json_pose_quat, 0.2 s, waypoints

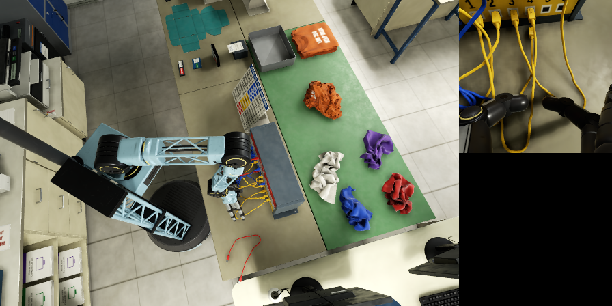R 250 -468 44, 17 -44 -88, -87 -48 7, 21, tips 0 -23 158, 30 123 159, 0 21 161, -30 124 157. Camera -26 -639 1659, 30 22 -93, 48 -88 -5
{"arm": {"position": [0.250, -0.468, 0.044], "rotation": [0.152, 0.840, -0.485, 0.191], "gripper": 0.021, "thumb": [0.000, -0.023, 0.158], "index": [0.030, 0.123, 0.159], "middle": [0.000, 0.021, 0.161], "ring": [-0.030, 0.124, 0.157]}}

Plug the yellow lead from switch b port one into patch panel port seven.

{"arm": {"position": [0.250, -0.468, 0.029], "rotation": [0.152, 0.840, -0.484, 0.191], "index": [0.030, 0.125, 0.156]}}
